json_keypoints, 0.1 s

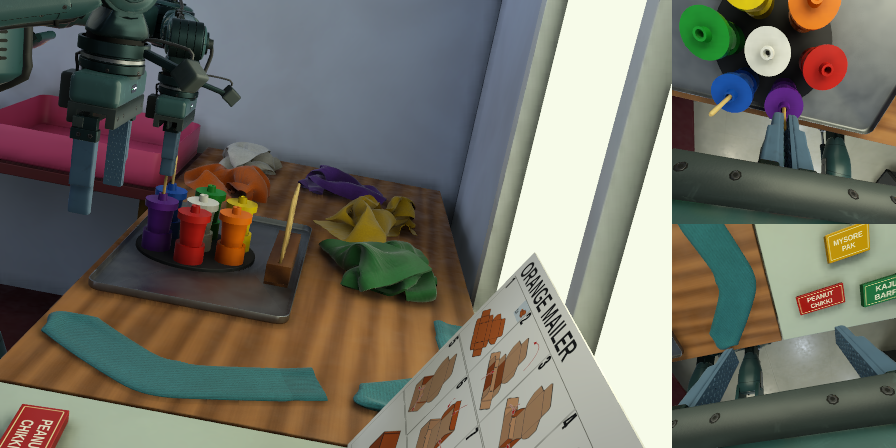R 378 -381 1033, 0 0 -100, 0 -100 0, 110. L 345 170 929, 0 0 -100, 2 -100 0, 4. Base. Camera 610 -1282 1292, 2 96 -27, 98 3 18
{"right": {"points": [377.5, -380.8, 1152.7, 377.6, -315.8, 1032.8, 377.5, -445.8, 1032.7]}, "left": {"points": [345.5, 170.3, 1048.8, 345.1, 158.1, 928.8, 344.7, 181.9, 928.7]}, "base": [0.0, 0.0, 0.000]}

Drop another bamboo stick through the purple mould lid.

{"right": {"points": [377.9, -380.7, 1152.7, 378.0, -315.7, 1032.7, 377.9, -445.7, 1032.7]}, "left": {"points": [345.5, 170.3, 1048.8, 345.3, 150.6, 928.8, 344.6, 189.4, 928.7]}, "base": [0.2, 0.0, 0.000]}
